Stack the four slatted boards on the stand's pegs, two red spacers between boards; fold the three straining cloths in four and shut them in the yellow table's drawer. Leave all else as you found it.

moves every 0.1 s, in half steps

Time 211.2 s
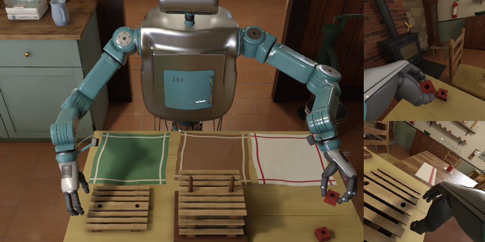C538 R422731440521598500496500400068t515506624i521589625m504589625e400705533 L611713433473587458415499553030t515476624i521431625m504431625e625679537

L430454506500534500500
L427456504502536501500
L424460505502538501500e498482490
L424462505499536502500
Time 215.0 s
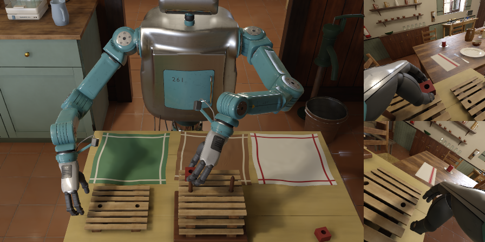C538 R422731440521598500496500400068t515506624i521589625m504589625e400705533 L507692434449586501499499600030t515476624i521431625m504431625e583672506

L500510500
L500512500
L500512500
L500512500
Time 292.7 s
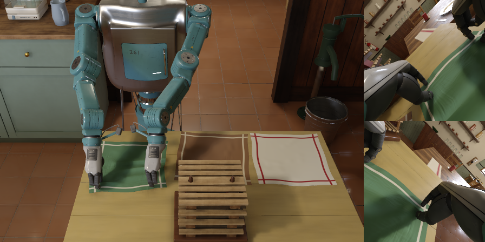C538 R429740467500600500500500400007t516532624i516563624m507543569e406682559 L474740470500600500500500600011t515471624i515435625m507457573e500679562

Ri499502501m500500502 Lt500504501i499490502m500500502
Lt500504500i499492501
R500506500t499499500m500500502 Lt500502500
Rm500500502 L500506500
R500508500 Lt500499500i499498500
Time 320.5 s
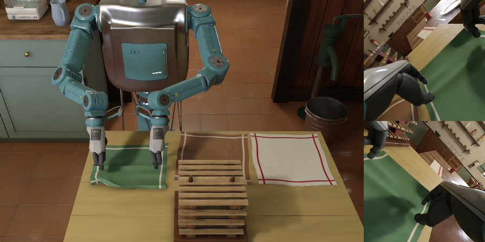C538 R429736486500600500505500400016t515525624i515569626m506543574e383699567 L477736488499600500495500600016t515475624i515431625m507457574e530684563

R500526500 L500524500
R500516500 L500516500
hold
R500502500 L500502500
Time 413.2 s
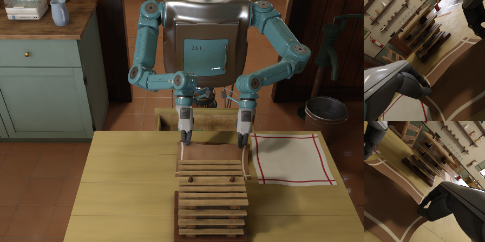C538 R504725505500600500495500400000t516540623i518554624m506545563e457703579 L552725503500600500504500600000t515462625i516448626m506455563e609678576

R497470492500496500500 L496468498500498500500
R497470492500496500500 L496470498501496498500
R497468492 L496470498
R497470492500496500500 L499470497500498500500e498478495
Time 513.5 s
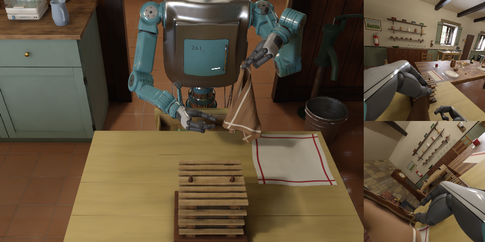C538 R525700502598500481481500402012t515528624i516566625m507544574e452722598 L548647508424564488499517598000t514461626i516448626m507455563e601682574

R505500498t500501500i499500500
R512500498t500506499i500495499m500500499e499494493
R517500496t500501500i500501500m500500501e501492492
R521500496t501505499i501496500m500500499e508494490
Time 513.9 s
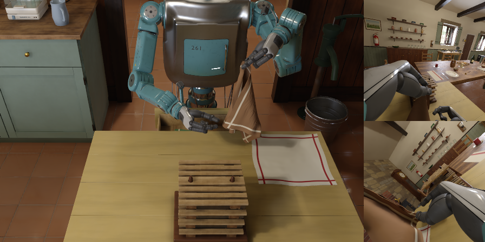C538 R528700501598500481481500402009t515531624i516565625m507544574e452721596 L548647508424564488499517598000t514461626i516448626m507455563e601682574

R526500495t500497501i500501501m500500501
R526500495t500501500i500499500
R526498495t499497500i499501500
R523500497
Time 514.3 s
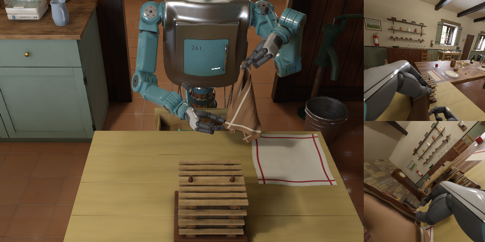C538 R534700500598500481481500402009t515530624i515565625m507543574e456720595 L548647508424564488499517598000t514461626i516448626m507455563e601682574

R523500497t500498500
R523500497
R519500497
R510500496
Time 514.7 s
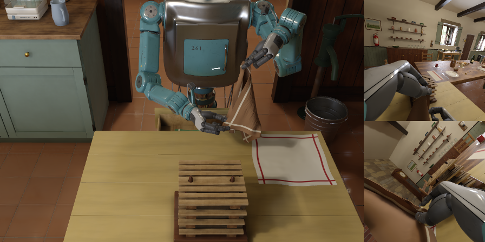C538 R538700500598500481481500402011t515529624i515565625m507543574e461720594 L548647508424564488499517598000t514461626i516448626m507455563e601682574

R505500498
hold
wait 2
Rt500504500i500496500
hold
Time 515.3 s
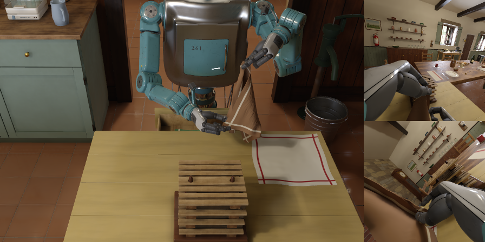C538 R538700499598500481481500402010t515529624i515565625m507543574e461720593 L548647508424564488499517598000t514461626i516448626m507455563e601682574

Rt500504500
Rt500503500i501496500
Rt500503500
Rt500503500i501496500
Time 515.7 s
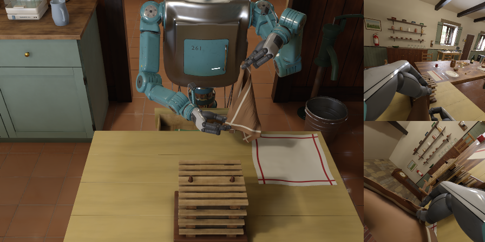C538 R538700499598500481481500402003t515534624i516559625m507543574e461720593 L548647508424564488499517598000t514461626i516448626m507455563e601682574

Rt500503500i500496500
Rt500503500i500496500
Rt500503500i500496500
Rt499504500i500496500
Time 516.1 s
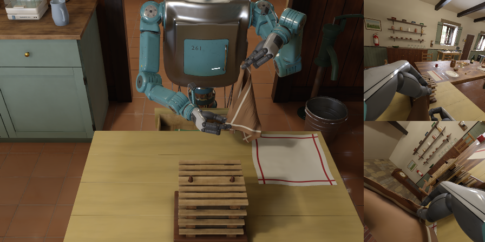C538 R538700499598500481481500402000t516537624i516556625m507544574e461720593 L548647508424564488499517598000t514461626i516448626m507455563e601682574

Ri501496500
Rt500504500i501495499
Rt500505500i501494499
Rt500506500
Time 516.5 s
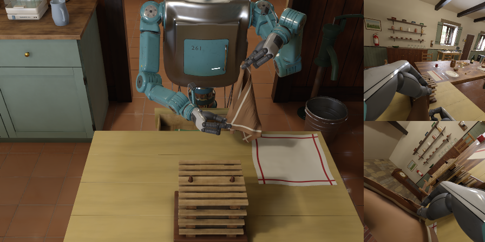C538 R538700499598500481481500402000t515539625i517554626m507544574e461720593 L548647508424564488499517598000t514461626i516448626m507455563e601682574

Rt500504499i500497499
Rt501510497i502490497m500500499
Rt502517493i503482493m500500497
Rt502522491i504478491
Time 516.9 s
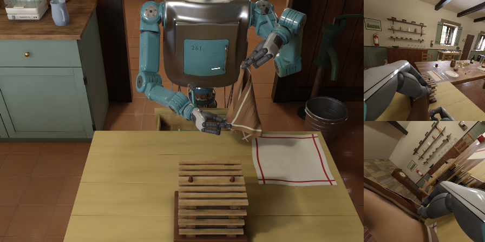C538 R538700499598500481481500402000t515539625i517553626m507544573e461720593 L548647508424564488499517598000t514461626i516448626m507455563e601682574

Rm500500497
Rm500500497
Rm500500497
Rm500500497
Rm500500497
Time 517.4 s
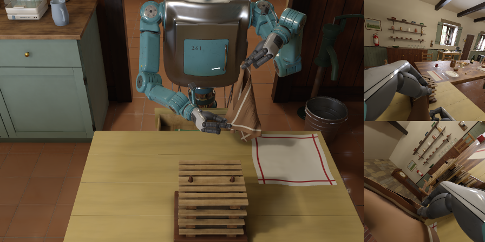C538 R538700499598500481481500402000t515539625i516553626m507544567e461720593 L548647508424564488499517598000t514461626i516448626m507455563e601682574

Rm500500497
Rm500500497
Rm500500497
Rm500501498
R497500501m500501498
R493498501
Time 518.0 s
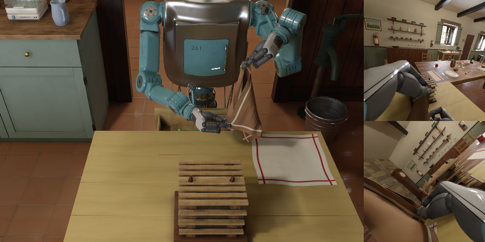C538 R538700500598500481481500402000t515539625i516553626m507545563e461720594 L548647508424564488499517598000t514461626i516448626m507455563e601682574

R487498501501500503500
R480496501502498505500
R476494501502498505500
R475494503500498504500e466490494
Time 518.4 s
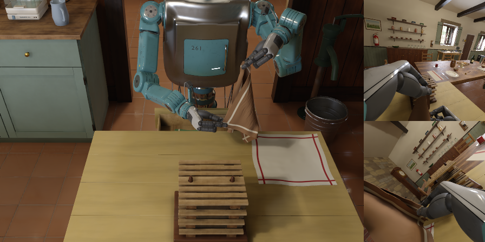C538 R535700500598503481481500402000t515539625i516553626m507545563e458719593 L548647508424564488499517598000t514461626i516448626m507455563e601682574

R475496503500498506500
R475494503500498506500
R475494503502498505500
R476494501502498505500
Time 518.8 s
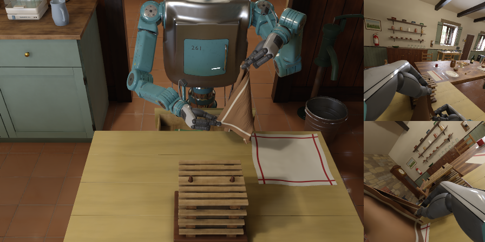C538 R529699501598508483483500401000t515539625i516553626m507545563e451718593 L548647508424564488499517598000t514461626i516448626m507455563e601682574

R480494501500498504500
R485498500500498504500
R491498501
hold
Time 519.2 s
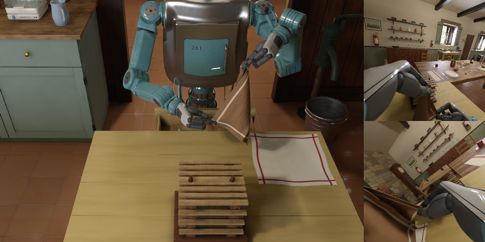C538 R525698501598510484484500401000t515539625i516553626m507545563e448716592 L548647508424564488499517598000t514461626i516448626m507455563e601682574

hold
hold
hold
hold
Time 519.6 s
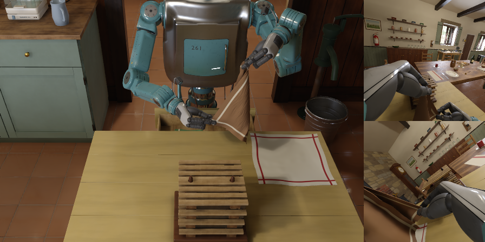C538 R525698501598511484484500401000t515539625i516553626m507545563e448716592 L548647508424564488499517598000t514461626i516448626m507455563e601682574

hold
hold
hold
hold
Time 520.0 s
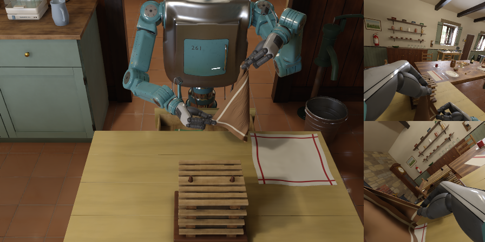C538 R525698501598511484484500401000t515539625i516553626m507545563e448716592 L548647508424564488499517598000t514461626i516448626m507455563e601682574

hold
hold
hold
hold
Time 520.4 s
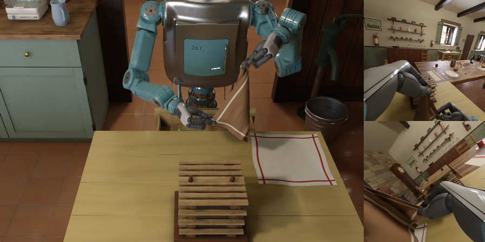C538 R525698501598511484484500401000t515539625i516553626m507545563e448716592 L548647508424564488499517598000t514461626i516448626m507455563e601682574

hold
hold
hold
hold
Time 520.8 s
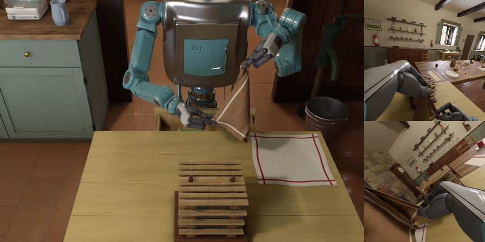C538 R525698501598511484484500401000t515539625i516553626m507545563e448716592 L548647508424564488499517598000t514461626i516448626m507455563e601682574

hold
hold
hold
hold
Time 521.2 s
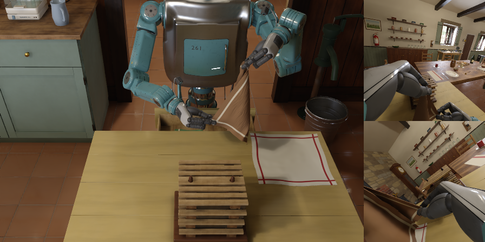C538 R525698501598511484484500401000t515539625i516553626m507545563e448716592 L548647508424564488499517598000t514461626i516448626m507455563e601682574

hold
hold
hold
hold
